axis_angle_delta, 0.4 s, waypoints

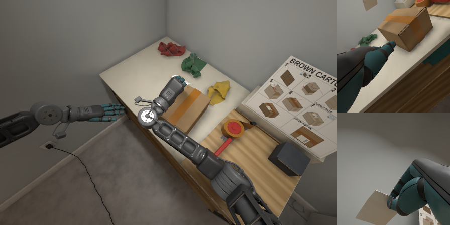R 622 32 1111, 83 -29 -48, 32 -46 83, 0, tips 15 40 123, 17 51 124, 7 45 63, -10 43 56. L 426 358 975, 3 -5 -100, -67 74 -6, 28, tips 56 -104 75, 26 -141 100, 4 -153 102, -18 -144 98. Base. Head 10 62. Camera 223 11 1564, 46 8 -88, 17 -98 0

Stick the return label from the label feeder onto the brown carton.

right position: 0.0 0.0 -3.8; rotation: -0.29 -0.38 0.88 0.1; thumb: 0.2 1.0 -0.4; index: 0.2 -1.0 -0.4; middle: 0.0 0.0 0.0; ring: 0.0 -0.1 0.1
left position: 0.0 0.0 -3.9; rotation: 0.27 -0.96 -0.01 0.1; gripper: 2.8; thumb: -0.1 0.0 0.0; index: 0.1 -0.3 -0.4; middle: 0.0 0.0 0.0; ring: 0.0 0.0 -0.1
base: 0.0 0.0 0.0
